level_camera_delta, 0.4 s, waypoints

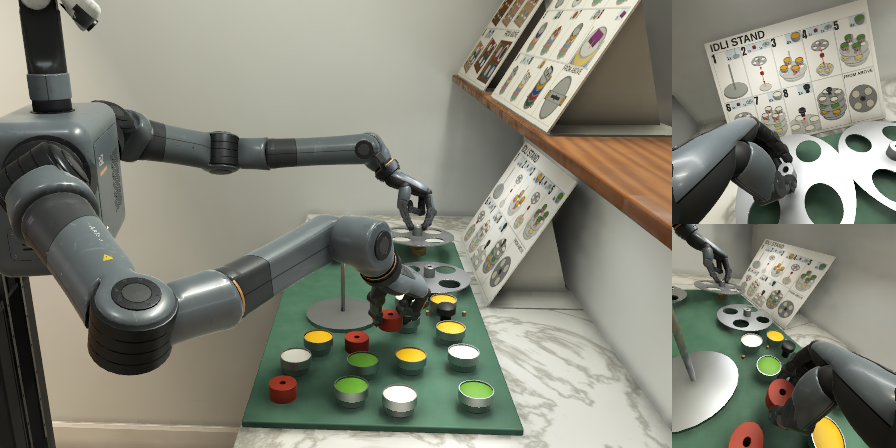R 95 488 1003, -16 94 30, 89 0 46, 32, tips 16 22 123, 26 71 125, 6 70 124, -13 40 60. L 194 471 1462, 6 93 -37, -99 -1 -16, 15, tips 17 -31 123, 25 -62 124, 6 -62 124, -13 -40 62. Base. Camera 561, 0 31 95, 100 0 0

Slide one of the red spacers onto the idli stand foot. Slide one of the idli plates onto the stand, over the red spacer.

R470420544500515500485t502520495i499488497m500492497r500500499 L459458434500500499485t502482494i499510497m500511496r500499496 B500500500
